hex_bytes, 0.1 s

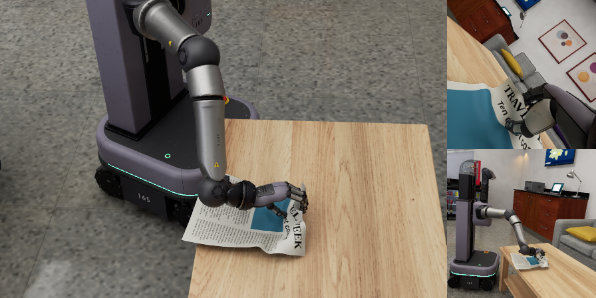R 99 1230 1161, 54 84 4, 83 -54 15, 35, tips 13 16 104, 17 63 105, 4 62 105, -10 60 102. Camera 1699, -3 67 74, 100 5 0

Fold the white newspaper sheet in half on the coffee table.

7FF7E482C800800800A3880080C8008007F48008007EC8008007F2800
